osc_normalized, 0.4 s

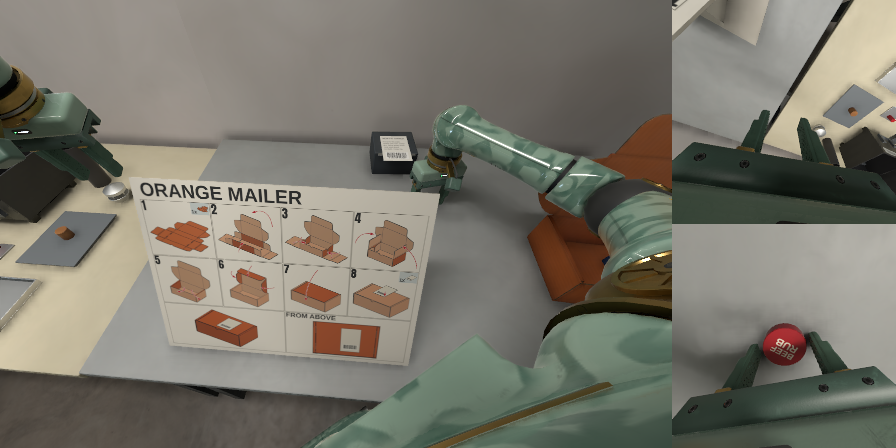R 466 -475 15, 0 1 -100, 29 96 1, 68. L 646 133 233, 23 -9 -97, 34 94 -1, 40. Base. Camera 169 -38 502, 55 -31 -77, -49 -87 0

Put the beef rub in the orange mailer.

[-0.003, 0.005, -0.004, 0.002, 0.004, 0.000, -0.12, 0.000, 0.000, 0.000, 0.000, 0.000, 0.000, 0.27, 0.000, 0.000, 0.000]
